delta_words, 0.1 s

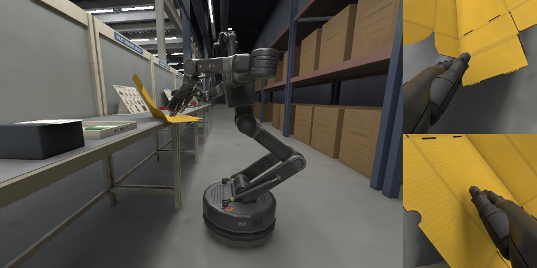R -137 124 1371, 1 100 3, -70 3 -72, 29, tips 56 104 74, 27 143 97, 4 153 102, -17 145 97, -40 124 84. L -77 58 923, 7 99 -8, 68 -10 -72, 27, tips 55 -104 74, 26 -140 101, 5 -153 102, -18 -145 97, -40 -123 85. Base. Camera 938, 0 18 98, 100 2 0

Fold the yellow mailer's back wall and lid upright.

R right 2 away 3 tipaway 4 cw 1 tipright 4 close 15t500500500i499499500m498488512r500499501l500500500 L right 15 up 2 away 34 tipnear 2 ccw 3 tipright 2 open 1t500500500i500497496m500500500r500500500l500500500 B500500500
